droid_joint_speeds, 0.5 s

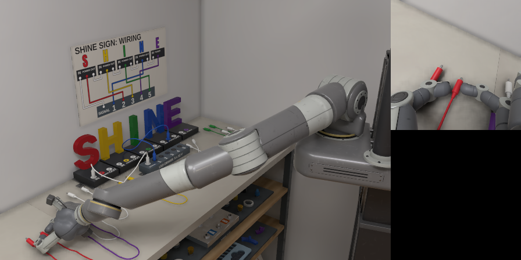R joints -62 96 -62 54 35 12 119, 845 416 13, 83 1 -56, 13 -98 17, 16, tips 0 -21 158, 30 119 162, 0 18 160, -30 125 157. Torso joints 875. Base. Camera 58 1248 804, 31 -86 -40, -94 -34 -1

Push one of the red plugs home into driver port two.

[0.00, 0.00, 0.00, 0.00, 0.00, 0.00, 0.00, 1.00, 0.000, 0.009, 0.001, 0.000, 0.000, 0.000, 0.000, -0.016, 0.000, 0.000, 0.000, 0.000, 0.000, 0.000, 0.000, 0.000]
